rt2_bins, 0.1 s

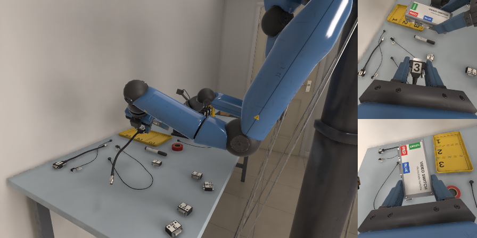R 498 -154 183, 77 -11 -62, -17 -98 -4, 66. L 554 5 208, 21 -66 -72, -96 1 -28, 39. Base. Camera 261 688 461, 20 -94 -28, -97 -22 3

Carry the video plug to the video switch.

0 121 134 127 126 128 137 105 126 120 127 126 129 128 177 128 128 128
